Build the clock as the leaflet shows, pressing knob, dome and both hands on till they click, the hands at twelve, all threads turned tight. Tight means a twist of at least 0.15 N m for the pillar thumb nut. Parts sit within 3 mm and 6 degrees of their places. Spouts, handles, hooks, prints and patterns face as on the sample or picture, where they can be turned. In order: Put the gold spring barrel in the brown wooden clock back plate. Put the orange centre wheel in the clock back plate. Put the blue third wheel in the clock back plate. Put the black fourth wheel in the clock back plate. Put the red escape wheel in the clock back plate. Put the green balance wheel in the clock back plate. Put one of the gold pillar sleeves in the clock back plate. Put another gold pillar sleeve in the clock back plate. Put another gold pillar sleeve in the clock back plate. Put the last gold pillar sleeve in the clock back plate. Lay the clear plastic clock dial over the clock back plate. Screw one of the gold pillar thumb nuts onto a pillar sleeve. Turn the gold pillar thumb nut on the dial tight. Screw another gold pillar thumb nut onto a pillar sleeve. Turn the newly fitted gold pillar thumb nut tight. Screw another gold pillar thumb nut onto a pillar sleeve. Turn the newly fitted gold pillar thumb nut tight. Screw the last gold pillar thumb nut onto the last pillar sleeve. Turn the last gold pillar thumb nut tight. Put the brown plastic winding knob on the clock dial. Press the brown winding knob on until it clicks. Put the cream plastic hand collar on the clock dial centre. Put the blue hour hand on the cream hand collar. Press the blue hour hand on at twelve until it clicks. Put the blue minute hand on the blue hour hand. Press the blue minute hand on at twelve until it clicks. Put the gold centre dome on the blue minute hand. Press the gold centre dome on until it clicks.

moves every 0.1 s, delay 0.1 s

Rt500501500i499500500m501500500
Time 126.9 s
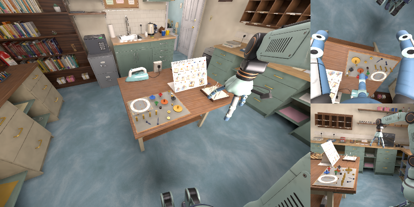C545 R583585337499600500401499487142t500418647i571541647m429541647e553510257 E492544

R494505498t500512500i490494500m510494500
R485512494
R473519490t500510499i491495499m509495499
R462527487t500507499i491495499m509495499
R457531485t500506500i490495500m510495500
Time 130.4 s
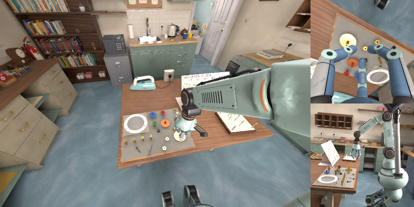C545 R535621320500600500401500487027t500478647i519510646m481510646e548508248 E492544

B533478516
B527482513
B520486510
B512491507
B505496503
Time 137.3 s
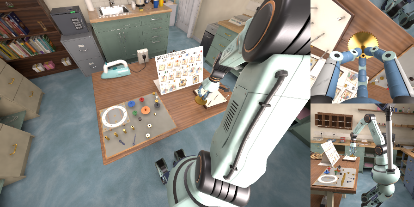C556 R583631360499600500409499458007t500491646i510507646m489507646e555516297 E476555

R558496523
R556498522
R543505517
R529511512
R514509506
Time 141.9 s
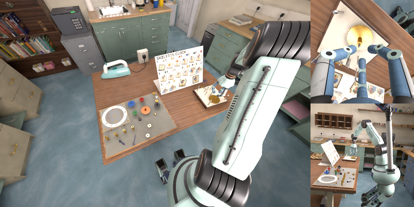C556 R612638373500600500411500455028t500478646i519511646m481511647e572530313 E476555

R442487491
R437495490
R438499489
R438501489500500501500
R438502489
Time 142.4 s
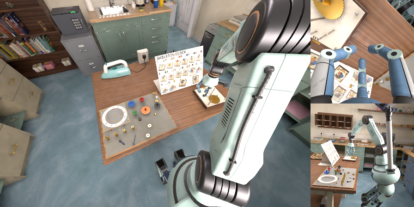C556 R580633368501600500411500455028t500478646i519511646m481511647e556519303 E476555

R438503489
R438504489
R437505489
R436506489
R438506490
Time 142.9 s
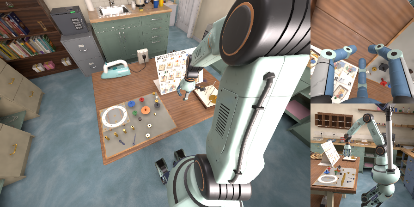C556 R546635362501600500411500455028t500478646i519511646m481511647e543515297 E476555

R437507490
R439508489
R437509489500500501500
R438510490
R438512490
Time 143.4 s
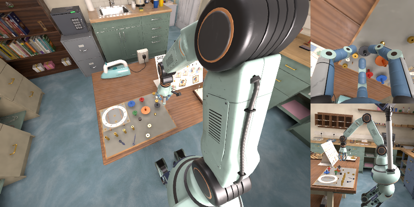C556 R512639356501600500411501455028t500478646i519511646m481511647e533516296 E476555

R440513490
R446514491
R458515493
R473514496501500501500
R488508498
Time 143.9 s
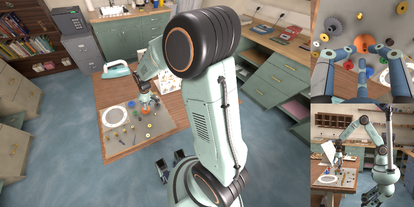C556 R484647351501600499411501455028t500478646i519511646m481511647e520522300 E476555

hold
hold
hold
R501506501t500505500i496498500m505497500
R502513501
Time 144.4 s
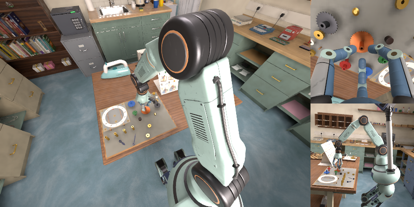C556 R482648351500600500411500455028t500478646i519511646m481511647e518524301 E476555

R502515500t500505500i496498500
R501513500t500505500i496498500m505497500
R500508500t500505500i496498500m505497500
R500503500t500505500i496497500m505497500
Rt500505500i496497500m505497500
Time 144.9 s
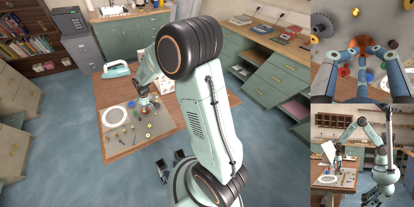C556 R483654351500600500411500455012t500486647i513508647m488507647e516527304 E476555

Rt500501500i496497500m501499499
Rt500502499i497499499m504498498
Rt500505497i493496496m508495495
R500499500t500507496i492496495m510495495
R500488500m509495495
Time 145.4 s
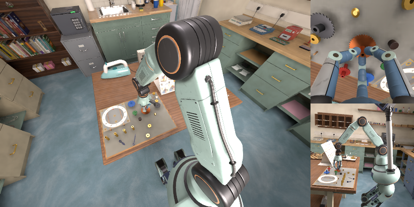C556 R483654351500600500411500455008t500488647i511506647m490506647e516527304 E476555

R503476501t500506497
R515467504
R529464508i492495495
R543470512499501500500t500507497i491494495m510495495
R554479515i490494494m511494494
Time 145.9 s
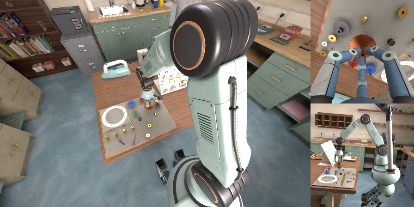C556 R491640353500600500411500455008t500489646i511507646m490505647e523520298 E476555

R558485516500501499500t500508496
R557487516500501499500i489494494
R559488516
R559489516500501499500
R559490516
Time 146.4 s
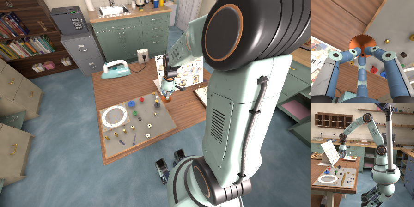C556 R526631363499600500410499457007t500489646i511507646m490505647e537515295 E476555

R559491516500501499500
R559491516
R560491516500501499500
R560492517
R559493517500501499500
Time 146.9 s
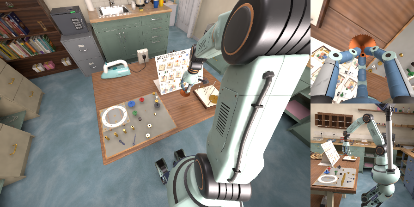C556 R555626370499600500409499458007t500489646i511507646m490505647e545516298 E476555

R560493516500502499500
R560494516
R559495516
R560496517500501499500i489493493m511496494
R559498517
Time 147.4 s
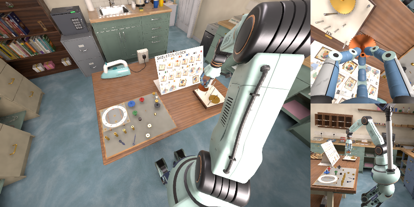C556 R588623379499600500408499460007t500489646i511507646m490505647e557521306 E476555

R557501516
R544507512
R530511508
R514508504
R503503501
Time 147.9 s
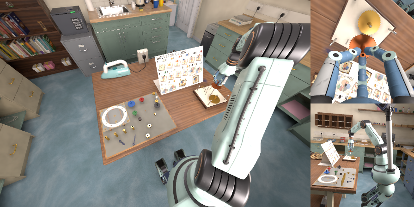C556 R612626385499600499408499461007t500489646i511506646m491505646e571532315 E476555

hold
hold
hold
hold
R500500500
R500501500
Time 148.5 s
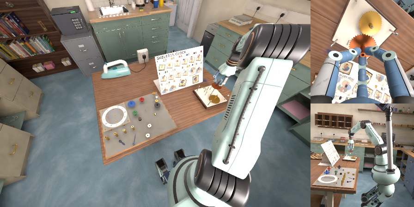C556 R612627385500600500408500461007t500489646i511506646m491506646e572532315 E476555

R499503501
R498505502
R499505501
R500503500
R500502499
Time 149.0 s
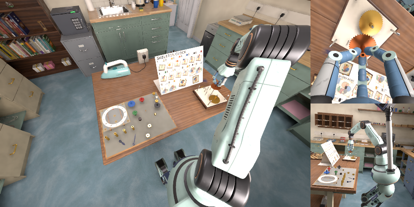C556 R612629386500600500408500461007t500489646i511506646m491506646e572533316 E476555

hold
hold
hold
R500511500
R500524500
R500532500
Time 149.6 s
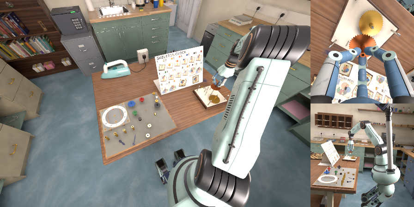C555 R612631385500600500408500461007t500489646i511506646m491506646e572534317 E476555

R500532499
R499528499
R499521500
R499516499
R499511499
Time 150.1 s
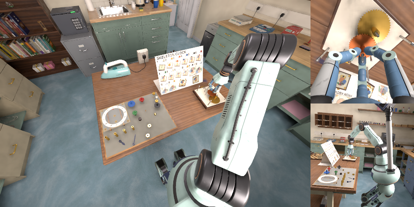C556 R612647385500600500408500461007t500489646i512506646m491505646e574540321 E476555

R499506499
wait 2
R500500500
hold
Rt500506497i491496495m508497496
R499499499500499500500t500502499i497499499m503499499
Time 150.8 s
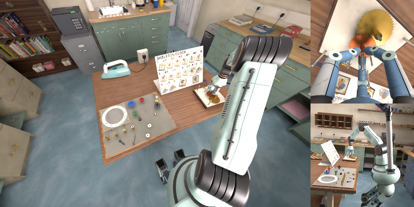C556 R612649385500600500408500461007t500488646i512506646m491505646e575541322 E476555

R499499499500498500500t500499500i501500500m499501500
R500499500500498500500t500497500i503501500m497502500
R500499500t500496500i504503500m496503500
Rt500495500i505504500m494504500
Ri502502500m496503500
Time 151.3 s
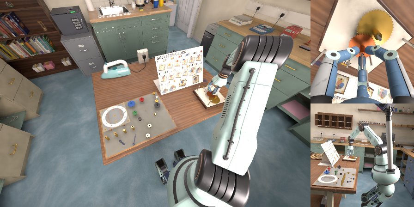C556 R612649385500600500409500458015t500484647i515508646m487507646e575541322 E476555

R500498500t500495500i504503500m495503500
R500487500t500496500m496502500
R499474500m497502500
R495459499
R486453498
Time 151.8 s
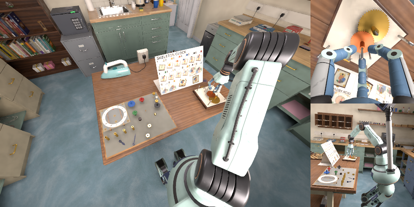C556 R611639385500600500409500458028t500478647i519511646m481511646e572536318 E476555

R466463496
R447481493
R438493492
R436498491
R437501491
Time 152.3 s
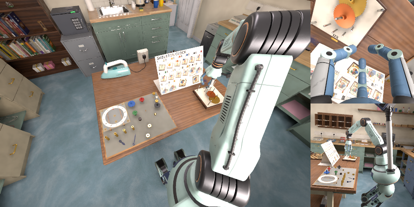C556 R588628382501600500409501458028t500478647i520511646m481511646e561526311 E476555

R436502491500500501500
R437503491
R437504492
R436505492
R437506492
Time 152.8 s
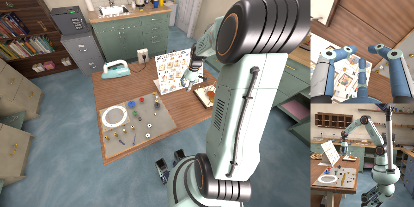C556 R553630378501600500409501458028t500478647i520511646m481511646e546520305 E476555

R439507492
R438507492
R437507491
R437508491
R438509492
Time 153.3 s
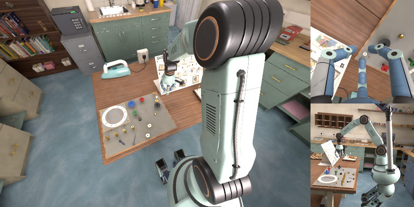C556 R518633373501600500409501459028t500478647i520511646m481511646e535521304 E476555

R439509492
R438510492
R439511492
R438512492
R438512492
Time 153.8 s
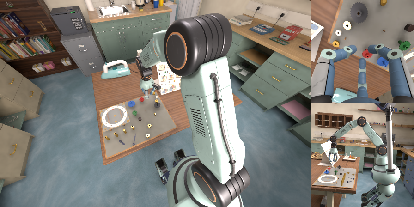C556 R484639369501600499409501459028t500478647i520511646m481511646e521526306 E476555

R440514492501500501500
R446515492
R459515494
R474513497
R487508499
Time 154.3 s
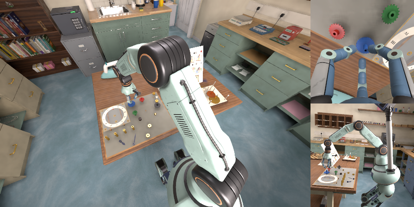C556 R457646365501600500409501459028t500478647i520511646m481511646e505537309 E476555

hold
hold
hold
R501506500t500505500i496498500m504498500
R501512500
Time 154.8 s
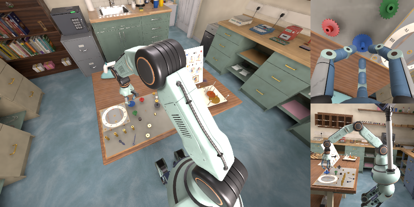C556 R454648365500600500409500459028t500478647i519511646m481511646e503539310 E476555

R501515500t500505500m504497500
R501513499t500505500i496498500m504497500
R500508499t500505500i496498500m504497500
R500503500t500505500i496498500m504498500
Rt500505500i496498500m505498500
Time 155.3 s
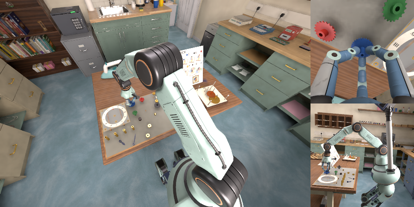C556 R455654365500600500409500459013t500486647i514508646m487507647e502542311 E476555

Rt500505500i496498500m505498500
Rt500501500i500499500m501499500
R500501500t500504497i495497497m505497496
Rt500507496i491495495m509494494
Rt500510495i489494494m511493493
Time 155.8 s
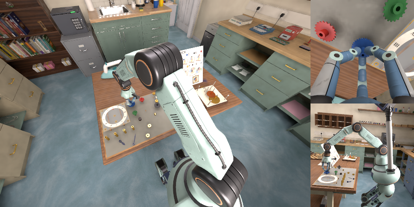C556 R455654365500600500409500459008t500489647i512507646m489506647e502542311 E476555

R500493500
R500482500
R508472501t500508496i490494494
R522466503
R538470506
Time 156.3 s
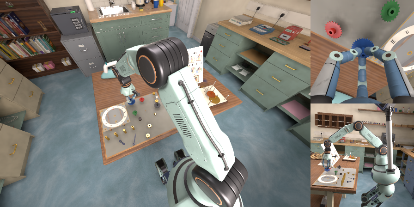C556 R458645365500600500409500458007t500490646i511507646m489506646e505538310 E476555

R551480508499499500500
R558488509
R561491509
R560492508m512496494
R560493509
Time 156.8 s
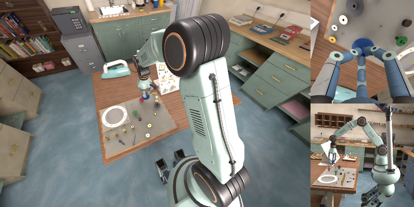C556 R487637369499600500409499458007t500491646i512507646m489504646e520526306 E476555

R561494509500499499500m511498495
R561495509
R560496509
R560496509
R560496509500499499500
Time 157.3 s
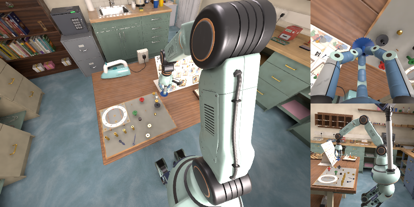C556 R520634374499600500410499457007t500491646i512507647m490505646e533521304 E476555

R560496509i488494493m511499495
R561497509
R561498509
R559498509500499499500
R561499509
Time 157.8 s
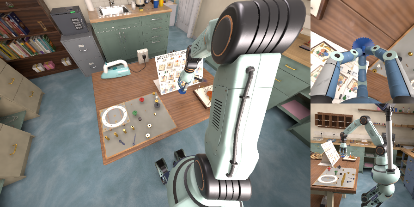C556 R554632379499600500410499456007t500491646i513507646m491506646e545521306 E476555

R560500509
R562501509
R560502509t500505497i487493493m511499495
R560503509
R552507508
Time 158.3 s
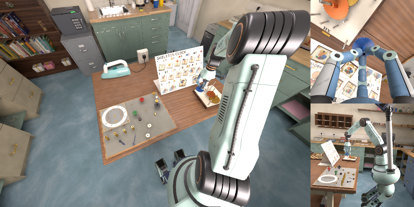C556 R587633383499600500411500455007t500491646i513507646m491506646e558526312 E476555

R538513505
R521512503
R508506502t501506497i485494492m508496496
Ri493497497m505494497
R499505500499500500500t500504498i492497496
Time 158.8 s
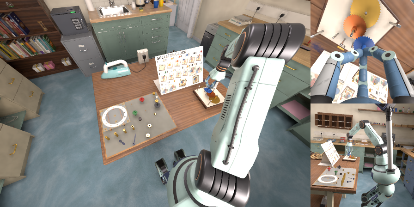C555 R602636386500600501411500455000t500494644i509504644m494506644e568533317 E476555

Rm506495497
hold
Rt500503498i493498497m505496497
R499503500t500499500i497500499m500498500
R499502500t500494502i502503502m495501502
Rt500492502i504504502m493503503
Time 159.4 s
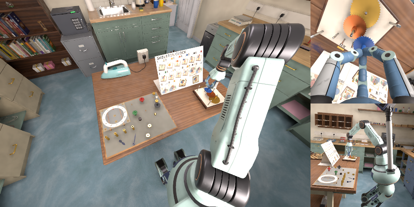C555 R602636386500600500411500455001t500492645i509504644m494505644e568533317 E476555

Ri505504503m492503503
Rm492504504
Ri501501500
Rm494503503
hold
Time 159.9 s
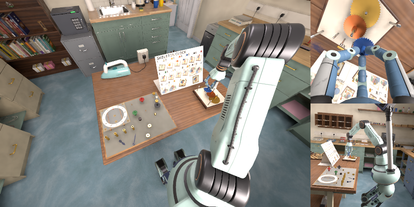C555 R602635386500600500411500455014t500485646i513508647m487507646e568533317 E476555

hold
Rm499500501
Rm501499500
Rm502499500
R500503499500500500500m503498499
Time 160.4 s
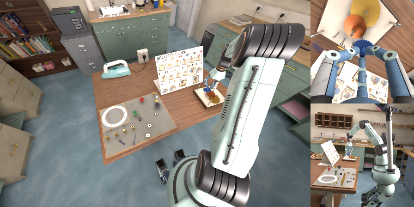C555 R602636386500600500411500455017t500485646i513508646m483510648e568533317 E476555

R500503498501502501500m504498499
R499503498502504503500m505497499
R499504497503507506500
R500505496505509508500m503498500
R500505496507511509500m502498500
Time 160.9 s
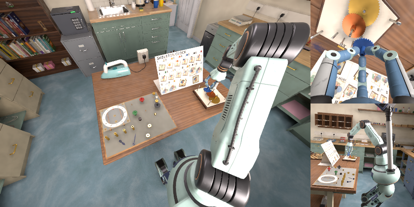C555 R602636385495600504408497460014t500485646i513508646m487508646e569532316 E476555

R499506496508512509500
R499506496509513510500
R499506496509513509500
R499506497508511507500m500497500
R499505498507509506500m500496500
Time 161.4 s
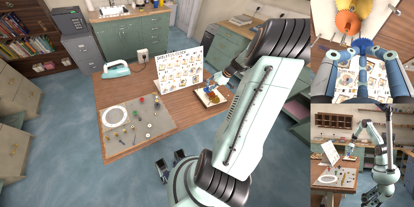C555 R601637384480595523403485479014t500485646i513508646m488509647e572529311 E476555

R499505499505507504500
R500504499503505503500
Rm502495499
Rm503495499
R498503500500500500500
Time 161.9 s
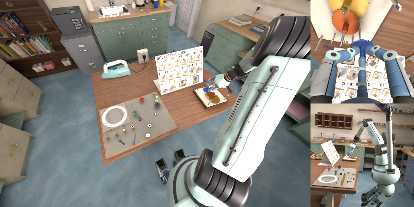C555 R601637384477591534403480488015t500485646i513508646m485508648e573527309 E476555

Rm504496498
Rm505496497
hold
Rm505497498
hold
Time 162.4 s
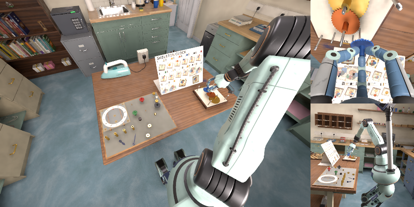C555 R601637384477591534403480488014t500485646i513508646m486507646e573527309 E476555

hold
hold
R499503500498500499500t500502500i498499500m502498499
R498503500497500499500t500503499i497498499m504497498
R498502501496500498500t500505498i494496497m507496497
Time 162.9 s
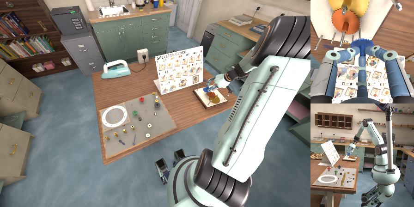C555 R601637384477591533403480488013t500485646i513507646m487507646e573527309 E476555

R498502501495500496500i495497497
R498502501493500495500t500504498i495497497m507495497
R498502502492500495500t500503499i495498498m507495497
R498502502492500494500t500503498i494498497m508494496
R499502501492500494500t500503499i493498497
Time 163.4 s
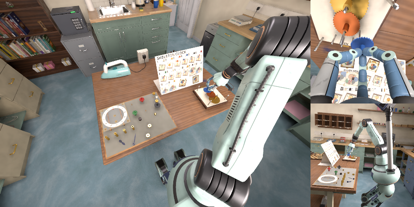C555 R601637385483596524402485489004t500491644i509504644m491507645e571528311 E476555

R499502501492500494500m508493496
R499503501492501495500t500503499
R498503501492501495500
R498503501493500495500t500501499i496500498m507494496
R499504501495500497500i497500499m505495497
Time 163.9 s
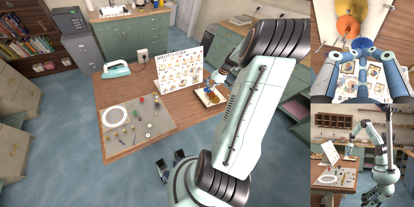C555 R601636385493599511401494491002t500492644i508502644m491507645e569530314 E476555

R499504500497500498500t500499500i498501499m504496498
hold
Rt500502499i496500498m506495497
Rt500503499i494499498m507494496
Rt500504499
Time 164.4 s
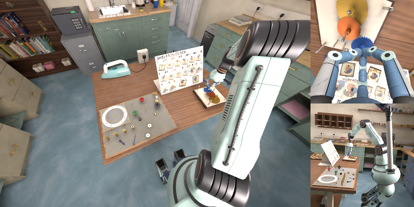C555 R601636385496600506400496491003t500491644i508503643m492507645e568531315 E476555

Rt500503499
R500503497t500500499i497500499m505496498
R501503496t500495501i502503501m499499500
R502503495500502501500t500492503i506505503m495501502
R502502494502505502500t500493503i506506503m494502502
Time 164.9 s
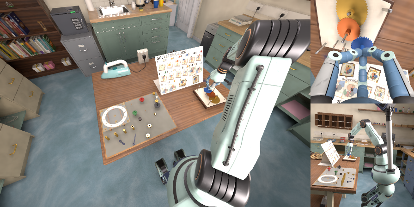C555 R601636384496600506400496491003t500491644i508503644m492506644e568530314 E476555

R501502495504510502500i505505503m493502503
R499502496505515502500i503502501m495501502
R498500497506520503500m499500500
R498500497507524503500i500499500
R498500497506527501500
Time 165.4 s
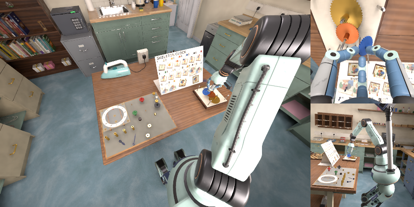C556 R601637382494599515401492513017t500484647i515509647m485508647e568527311 E476555

R496500498505529500500
R495500499503530500500
R495500500502531500500
R494500501501530500500
R495500502501528500500
